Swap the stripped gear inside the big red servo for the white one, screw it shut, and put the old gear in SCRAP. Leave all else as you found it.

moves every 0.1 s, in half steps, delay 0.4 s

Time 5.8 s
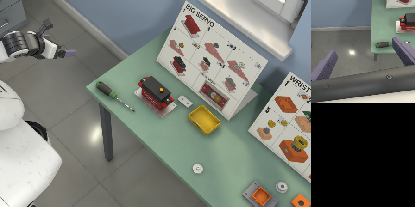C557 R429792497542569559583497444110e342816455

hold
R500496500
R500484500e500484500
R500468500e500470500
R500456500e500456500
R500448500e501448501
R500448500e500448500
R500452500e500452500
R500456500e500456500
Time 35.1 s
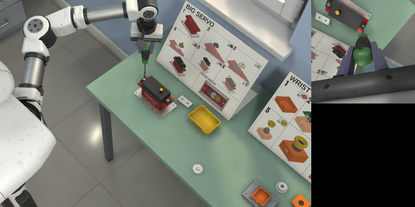C557 R502811508500600500401500514031e416769489

hold
hold
hold
R500502500500450500500
R503502500500400500500
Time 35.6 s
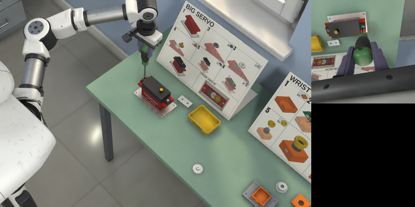C557 R502813508500600499422500563031e415772490

R503502500500382500500
R503502500500380500500
R500502500500380497500
R500502500500380497500
R500502500500380497500
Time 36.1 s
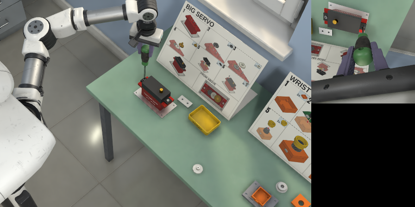C557 R503813508500600500402500521031e415771490

R500502500500380497500
R500502500500380497500
R503502503499380499500
R501502504499380499500
R503502500501380499500
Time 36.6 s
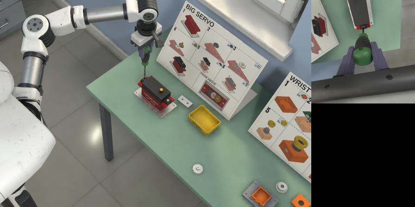C557 R502813508500600500438500422031e415767489

R501502501501380499500
R501502501501380499500
R501502501501378499500
R499502499503378497500
R499502499503380497500e493494498
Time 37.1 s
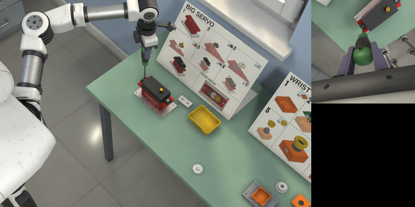C557 R503813508499600500543500409031e415762488

R501502501501380499500
R500502506499380499500
R501502501501380499500e499504501
R499502501501380499500
R499500501501388499500
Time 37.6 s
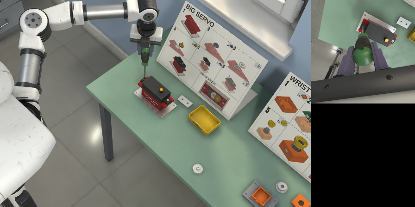C557 R502813507500600500600500499031e415757486

R499490501501428499500
R500480500503482500500
R501482501501544501500
R503492500500592503500
R503500503499616501500
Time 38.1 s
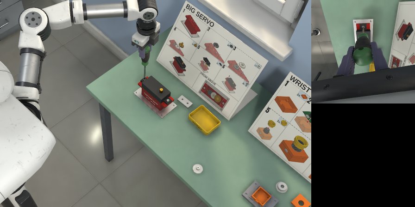C557 R502813508500600499551500586031e415755486

R500500500500620500500
R499500501500618500500
R501500499501618501500e500528508
R503500497501620501500
R500500497501620501500e500510503
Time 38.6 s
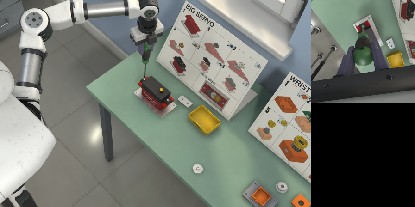C557 R503810508500600500592500539031e416756486

R497498500500620500500
R497498500500620500500
R503500500500618503500
R503500500500618503500
R500500497501620501500
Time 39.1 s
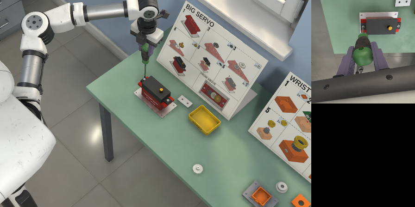C557 R503811508500600500576500435031e415762488

R497500500500620500500
R501500501499620501500
R503500500500620503500
R499500499501620501500
R497498500500618500500
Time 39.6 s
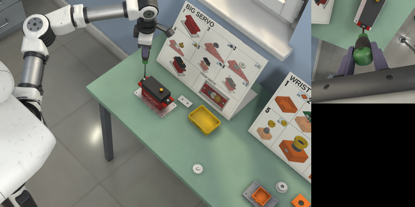C557 R503810508500600500476500403031e415766489

R497500500500618500500e497496500
R500500500501620501500
R500498500501620501500
R500502497501612501500
R501512499501570501500
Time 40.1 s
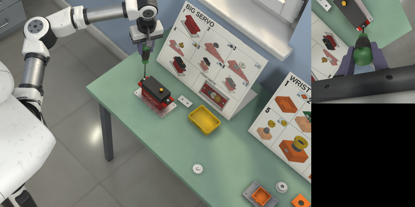C557 R502810508500600499403500477031e416770490

R501520499501526501500
R501516499
hold
R497502503499500499500
hold
